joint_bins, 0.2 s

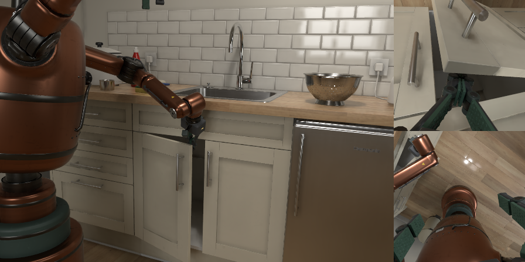R joints 141 62 -92 89 -46 104 -125, 437 -96 1259, 0 0 -100, 5 -100 0, 138. L joints 77 28 -89 79 57 -95 104, 687 171 694, 18 52 -84, -54 76 36, 0. Torso joints 306. Camera 120 -1316 1124, 36 91 -22, 93 -36 2

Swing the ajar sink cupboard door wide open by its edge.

128 128 128 128 128 128 128 255 128 129 128 132 127 129 128 1 128
